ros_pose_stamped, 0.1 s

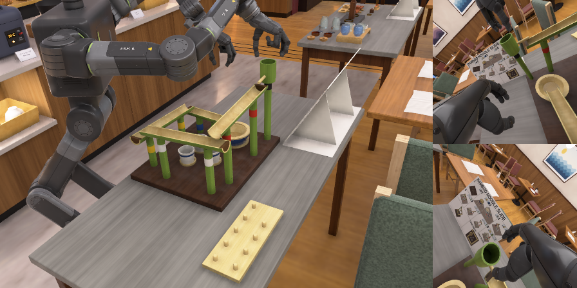R 614 -6 366, 1 0 -100, 100 -4 1, 67, tips 15 6 125, 24 88 126, 7 87 125, -10 41 64, -22 40 57. L 448 162 280, 0 0 -100, -97 24 0, 37, tips 15 -21 124, 24 -73 125, 6 -73 125, -10 -40 66, -21 -39 60. Base. Camera 478 -1227 801, -4 84 -54, 100 1 -6
right_pose: {position: {x: 0.6137, y: -0.0061, z: 0.3663}, orientation: {x: 0.722, y: 0.692, z: 0.003, w: 0.001}}
right_gripper: {position: 0.0667}
right_thumb: {thumb_x: 0.0149, thumb_y: 0.0059, thumb_z: 0.1246}
right_index: {index_x: 0.0242, index_y: 0.0878, index_z: 0.1256}
right_middle: {middle_x: 0.0067, middle_y: 0.0874, middle_z: 0.1253}
right_ring: {ring_x: -0.0100, ring_y: 0.0414, ring_z: 0.0636}
right_little: {little_x: -0.0219, little_y: 0.0396, little_z: 0.0569}
left_pose: {position: {x: 0.4478, y: 0.1623, z: 0.2797}, orientation: {x: 0.615, y: -0.789, z: -0.001, w: 0.002}}
left_gripper: {position: 0.0368}
left_thumb: {thumb_x: 0.0151, thumb_y: -0.0209, thumb_z: 0.1242}
left_index: {index_x: 0.0238, index_y: -0.0726, index_z: 0.1253}
left_middle: {middle_x: 0.0064, middle_y: -0.0730, middle_z: 0.1253}
left_ring: {ring_x: -0.0098, ring_y: -0.0403, ring_z: 0.0661}
left_little: {little_x: -0.0210, little_y: -0.0392, little_z: 0.0597}
base: {forward: 0.0000, left: 0.0000, turn_left: 0.000}

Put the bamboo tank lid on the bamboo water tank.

right_pose: {position: {x: 0.6109, y: -0.0683, z: 0.3748}, orientation: {x: 0.724, y: 0.690, z: 0.003, w: 0.001}}
right_gripper: {position: 0.0463}
right_thumb: {thumb_x: 0.0149, thumb_y: 0.0171, thumb_z: 0.1246}
right_index: {index_x: 0.0237, index_y: 0.0770, index_z: 0.1256}
right_middle: {middle_x: 0.0066, middle_y: 0.0755, middle_z: 0.1253}
right_ring: {ring_x: -0.0100, ring_y: 0.0406, ring_z: 0.0658}
right_little: {little_x: -0.0206, little_y: 0.0387, little_z: 0.0601}
left_pose: {position: {x: 0.4477, y: 0.1614, z: 0.2798}, orientation: {x: 0.615, y: -0.789, z: -0.001, w: 0.001}}
left_thumb: {thumb_x: 0.0152, thumb_y: -0.0208, thumb_z: 0.1242}
left_index: {index_x: 0.0235, index_y: -0.0720, index_z: 0.1253}
left_middle: {middle_x: 0.0066, middle_y: -0.0722, middle_z: 0.1252}
left_ring: {ring_x: -0.0099, ring_y: -0.0402, ring_z: 0.0656}
left_little: {little_x: -0.0207, little_y: -0.0393, little_z: 0.0598}
base: {forward: 0.0000, left: 0.0001, turn_left: 0.001}
